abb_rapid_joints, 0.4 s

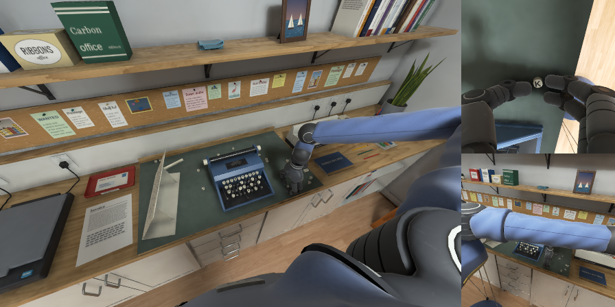R joints 91 77 -120 122 -65 -14 -51, 498 -500 27, 0 1 -100, -100 -3 0, 19, tips 0 -22 159, 15 20 160, -15 20 160. Torso joints 780. Base. Head -20 45. Camera 131 -37 798, 66 -24 -71, -34 -94 0
MoveAbsJ [91.1,76.9,-119.7,121.6,-64.9,-14.4,-50.5], vmax, fine, tool0;
g_MoveTo 19.0;
Set_thumb [0.0,-21.7,158.7];
Set_index [15.2,19.9,160.3];
Set_middle [-15.2,19.8,160.2];
Set_torso [780.1];
Set_base [0.0,0.0,0.0];
Set_head [-19.9,45.0];

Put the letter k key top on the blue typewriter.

MoveAbsJ [91.1,77.0,-119.7,121.8,-65.0,-14.4,-50.5], vmax, fine, tool0;
g_MoveTo 8.8;
Set_thumb [0.0,-16.7,158.7];
Set_index [15.2,14.9,160.3];
Set_middle [-15.2,14.8,160.2];
Set_base [0.0,-0.1,0.0];
Set_head [-19.9,44.9];
